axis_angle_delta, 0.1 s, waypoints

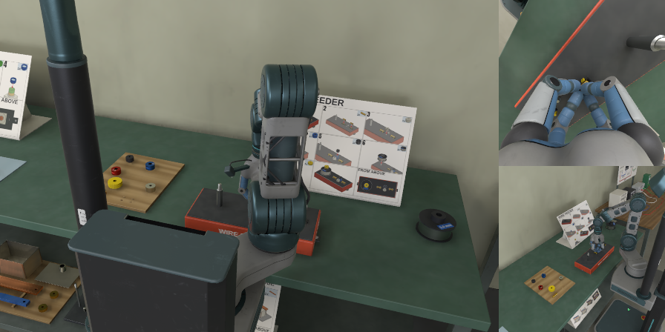R 400 -28 78, 1 0 -100, 100 -1 1, 14, tips 0 -16 157, 10 0 154, 0 16 157, -10 0 154. Base. Camera -602 -228 816, 83 20 -52, 25 -97 5

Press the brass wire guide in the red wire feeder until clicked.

position: -0.2 -0.1 -1.0; rotation: -0.23 0.97 0.10 0.5; gripper: 1.4; thumb: 0.0 -0.1 0.0; index: 2.4 0.0 1.0; middle: 0.0 0.1 0.0; ring: -2.3 0.0 1.0
base: 0.1 0.0 0.1
